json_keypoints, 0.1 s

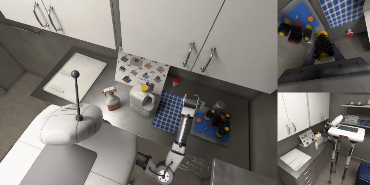R 621 -432 290, 55 -26 -79, 26 96 -14, 51. Base. Camera 66 -243 1124, 51 16 -85, 34 -94 3
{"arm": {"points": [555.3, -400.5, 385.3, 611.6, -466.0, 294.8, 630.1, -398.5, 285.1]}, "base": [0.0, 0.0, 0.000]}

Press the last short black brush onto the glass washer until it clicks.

{"arm": {"points": [555.1, -452.8, 357.3, 603.9, -507.1, 257.6, 619.5, -449.7, 251.8]}}
